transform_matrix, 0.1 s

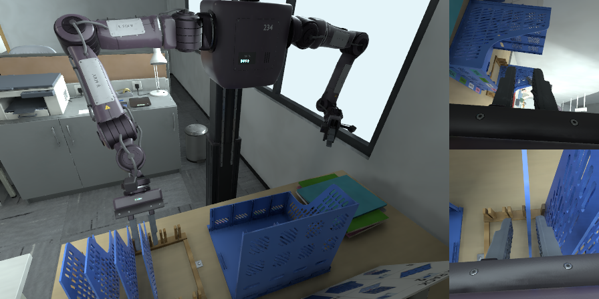R 478 -447 229, 64 1 -77, 1 -100 0, 28. L 281 310 267, 69 -71 -14, 10 -10 99, 20. Base. Camera 879 -429 728, -78 34 -53, 38 92 4
right matrix: 0.766 0.008 0.642 0.478 0.006 -1.000 0.005 -0.447 0.642 -0.001 -0.767 0.229; gripper: 0.028
left matrix: 0.713 0.100 0.694 0.281 0.701 -0.103 -0.706 0.310 0.001 0.990 -0.144 0.267; gripper: 0.020
base: 0.000 0.000 0.000

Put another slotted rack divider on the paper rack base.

right matrix: 0.762 0.008 0.648 0.478 0.005 -1.000 0.007 -0.448 0.648 -0.002 -0.762 0.229; gripper: 0.000
left matrix: 0.713 0.100 0.694 0.281 0.701 -0.104 -0.705 0.310 0.001 0.990 -0.144 0.267
